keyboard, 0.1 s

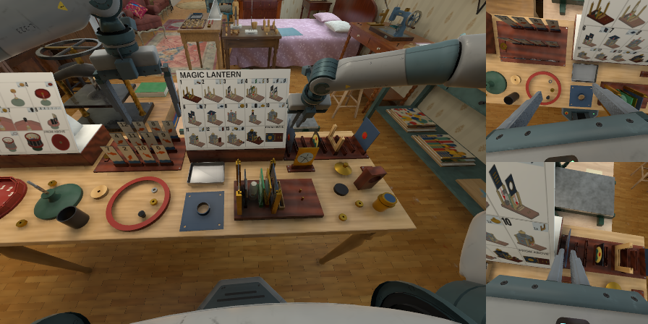R 211 442 579, -1 91 42, 100 0 4, 16. L -258 299 431, 0 100 0, 97 0 25, 128. Base. Camera 608, 0 76 65, 100 0 0

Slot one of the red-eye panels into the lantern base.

R> d1 f10
